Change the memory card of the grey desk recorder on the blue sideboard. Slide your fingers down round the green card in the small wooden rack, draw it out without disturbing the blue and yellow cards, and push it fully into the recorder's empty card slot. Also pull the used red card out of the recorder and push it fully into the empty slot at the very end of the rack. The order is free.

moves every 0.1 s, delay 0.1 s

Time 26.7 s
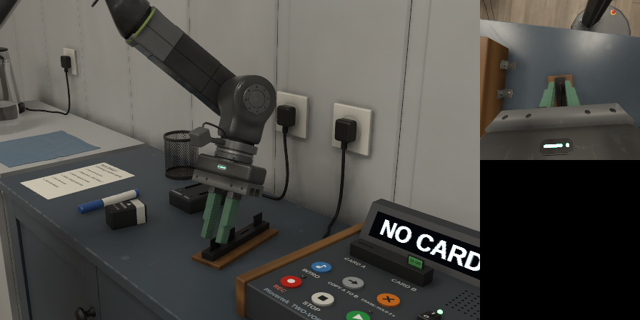C518 R492602452476592469420500560031e441483470

R498467500500500497540
R490460500501499497540
R482458500501499497529
R479464499
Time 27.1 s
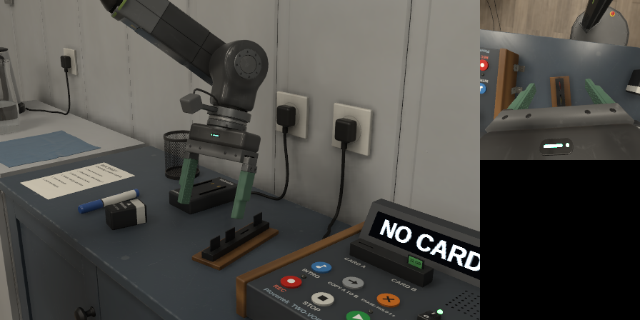C518 R490588452480593470420502560109e433475468

R479473499500499500500
R484483499
R489489500
R494494500
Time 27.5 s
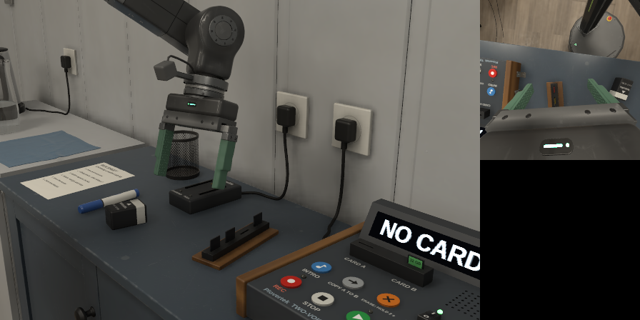C518 R482577452481594470419503559110e422465466

hold
hold
hold
hold
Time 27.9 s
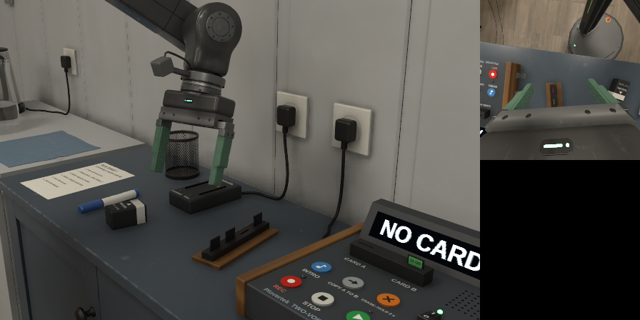C518 R481576452481593470419503559110e420464466

hold
hold
hold
hold
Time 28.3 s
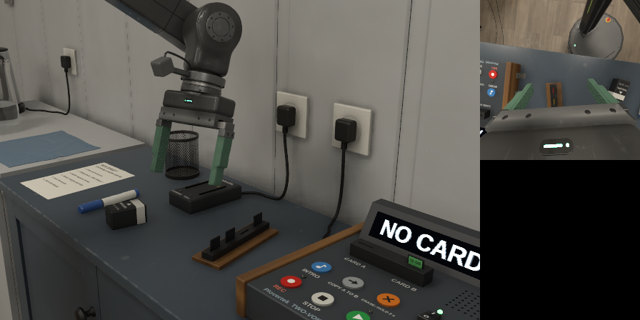C518 R481576452481593470419503559110e420464466

hold
hold
hold
hold
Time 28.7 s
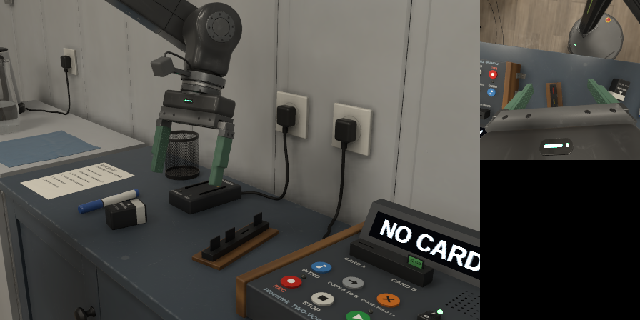C518 R481576452481593470419503559110e420464466

done
